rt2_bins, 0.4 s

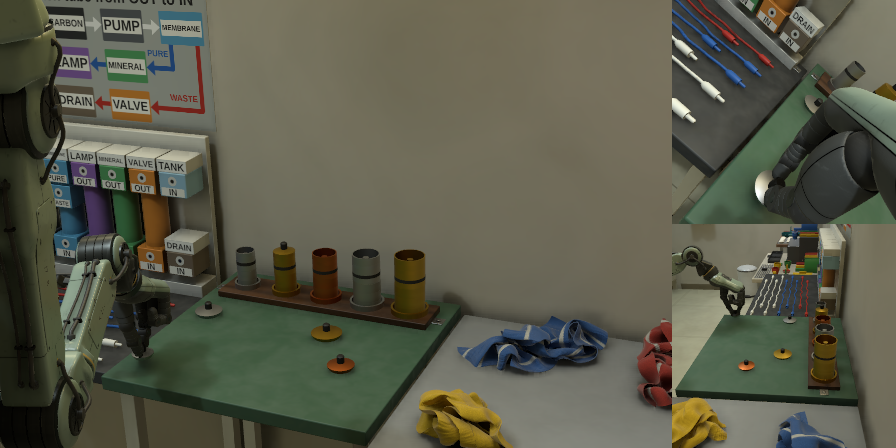R 434 245 46, 4 2 -100, 91 41 5, 1, tips 20 40 148, 22 67 150, 8 52 81, -13 49 73. Base. Camera -595 -1107 895, 71 61 -36, 64 -77 -4

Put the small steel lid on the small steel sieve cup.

0 189 140 150 128 129 128 255 128 128 128 128 128 128 128 128 126 128 129 126 128 128 128
